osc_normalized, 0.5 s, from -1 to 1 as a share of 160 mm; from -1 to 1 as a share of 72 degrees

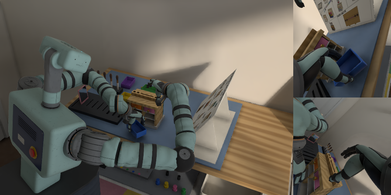R 540 -99 1012, 13 48 -87, 23 84 50, 68, tips 13 -1 105, 18 79 105, 3 80 105. L 461 -71 834, 0 0 -100, -99 16 0, 53, tips 12 -5 105, 18 -70 105, 3 -71 106. Base. Camera -301 -885 1799, 58 57 -58, 71 -70 2

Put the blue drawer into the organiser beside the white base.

[0.000, 0.000, 0.000, 0.000, 0.000, 0.000, -0.69, 0.000, 0.000, 0.000, 0.000, 0.000, 0.000, 0.000, 0.000, 0.000, 0.011, 0.013, -0.023, 0.007, -0.002, 0.007, 0.05, 0.000, 0.000, 0.000, 0.000, 0.000, 0.000, 0.000, 0.000, 0.000, 0.000, 0.000, 0.000]
